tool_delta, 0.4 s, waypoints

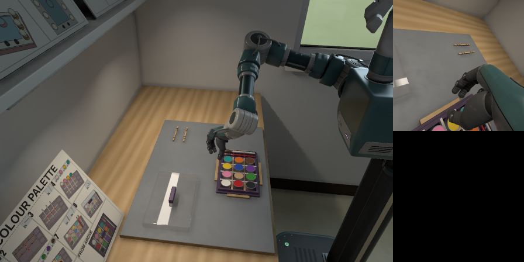R 79 686 841, -2 100 1, -50 -1 86, 28, tips 15 25 125, 23 67 126, 6 68 125, -10 41 65, -21 39 59. Base. Camera 798, 1 57 82, 100 -1 0

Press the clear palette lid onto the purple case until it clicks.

R608472500500501449497t500502500i500499500m500499500r500500500l500500500 B500500500
